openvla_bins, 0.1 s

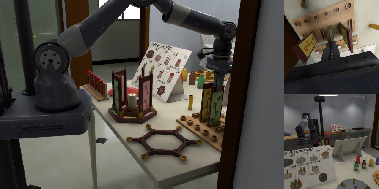R 300 -24 1008, -1 94 33, -44 -30 85, 5. Base. Camera 483, 1 -94 -33

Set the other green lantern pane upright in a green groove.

128 123 127 128 128 128 0 128 128 128
